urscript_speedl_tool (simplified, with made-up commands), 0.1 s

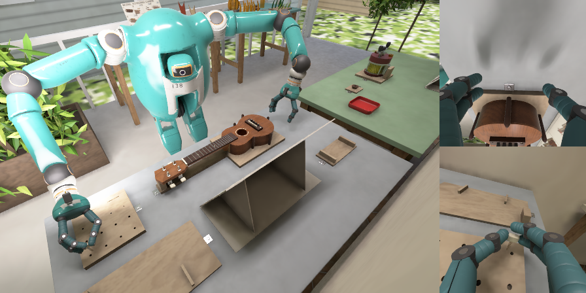R -387 580 245, 55 35 -76, -72 -27 -64, 7, tips 0 -14 145, 12 5 145, -12 15 147. L 275 589 851, -24 96 -16, 58 1 -81, 89, tips 0 54 145, 12 -53 147, -12 -53 147. Base. Camera 646, -2 68 73, 100 3 0

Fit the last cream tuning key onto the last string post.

right: speedl(in_tool([0.062, -0.080, -0.037, 0.04, -0.23, 1.04]), a=5)
right: rq_move(255)
right: set_thumb([0.000, 0.000, 0.000])
right: set_index([0.000, 0.000, 0.000])
right: set_middle([0.000, 0.000, 0.000])
left: speedl(in_tool([0.000, 0.000, 0.000, 0.00, 0.00, 0.00]), a=5)
left: rq_move(74)
left: set_thumb([0.000, 0.000, 0.000])
left: set_index([0.000, 0.000, 0.000])
left: set_middle([0.000, 0.000, 0.000])
set_base([0.000, 0.000, 0.00])
